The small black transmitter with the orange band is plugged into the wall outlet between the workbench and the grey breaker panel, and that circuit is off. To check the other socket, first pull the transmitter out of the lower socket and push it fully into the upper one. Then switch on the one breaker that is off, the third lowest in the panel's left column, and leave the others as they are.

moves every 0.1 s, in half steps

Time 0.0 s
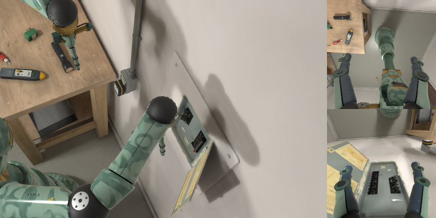C565 R524727329500600500455500589083t500451596i500549597e486695279 L467717384500600500545500411083t500550596i500451597e412685415

R496498499 L496498499
R498494499500496496500 L499502502501500496500
R499486502497488490500 L502506507503500493500
R500478504495482485500 L505512510506500489500
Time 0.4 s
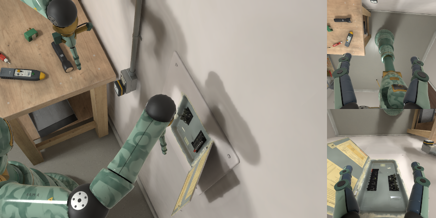C565 R525725330505600499450504586083t500450596i500549597e486694279 L468718385504600502545500411083t500550596i500451597e412685415

R502470507493476480500 L507518515508500484500
R502466507493472478500 L510520519509500482500
R502466507493470478500 L510522519509500482500
R504466506491470478500 L511522517509500482500
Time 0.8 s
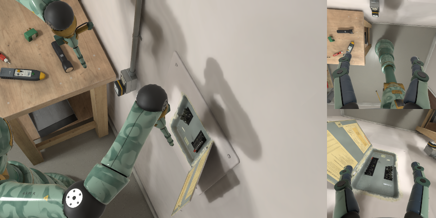C565 R526719331519598496436515575083t500450596i500549597e485691280 L470722389515599508545500411083t500550596i500451597e409687418

R504466506491470478500 L511520517509500482500
R504466506494472476500 L511520517509500482500
R502466505494472476500 L511522517510500480500
R503466503491470478500 L511522517510500480500
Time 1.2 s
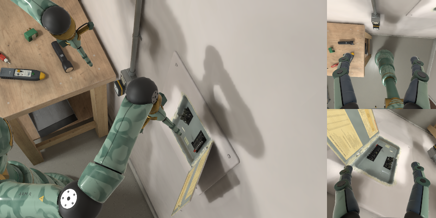C565 R528712333537593497425532559083t500450596i500549597e483687280 L474727393529595514545500411083t500550596i500451597e407690420

R505466504491470478500 L511520517509500482500
R504466506494472476500 L511520517509500482500
R504466506494472476500 L511522517509500482500
R505468504491470478500 L511522515509500482500
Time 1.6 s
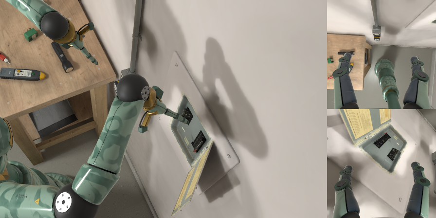C565 R531704335555584503421550536083t500450596i500549597e481685278 L477733398543588522545500411083t500550596i500451597e406693422

R503468503491470478500 L511520517509500482500
R503466503493472478500 L511520517509500482500
R505466504493472478500 L511522517509500482500e498512506
R505466504492470476500 L511522517509500482500
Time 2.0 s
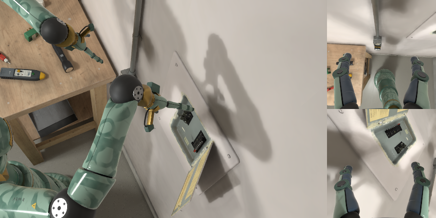C565 R532696336567574512425565515083t500450596i500549597e480684276 L480738402554579527545500411083t500550596i500451597e404697424

R505466504492470476500 L511520517510500480500
R505468504493470478500 L511520515510500480500
R505468504493472478500 L511522517509500482500
R505466504494472476500 L513522518509500482500
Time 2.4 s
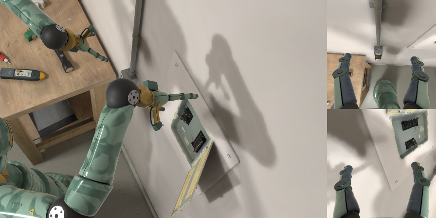C565 R534690338574564523435576498083t500450596i500549597e479684273 L483742406564570532545500411083t500550596i500451597e404701426

R505466504492470476500 L513522518509500482500
R505470504493472480500 L509520516508498484500
R503474503494478483500 L508516514508498486500
R502480501497482486500e497498497 L507512509507500488500
